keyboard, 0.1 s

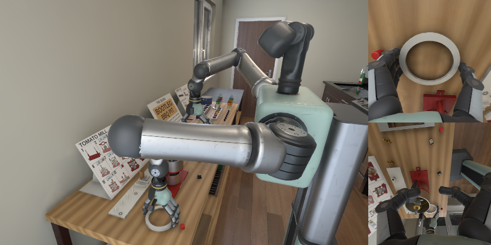R 57 421 994, 0 100 0, 94 0 -33, 34, tips 0 -27 129, 23 103 129, 0 25 131, -23 102 129. L -93 659 638, 0 100 -1, -94 0 33, 123, tips 0 71 145, 23 -65 147, 0 -70 146, -23 -66 146. Base. Camera 676, 0 36 93, 100 -1 0

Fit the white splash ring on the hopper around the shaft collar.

L> x18 thumb 0 -10 2 index 0 5 1 middle 0 4 1 ring 0 5 1
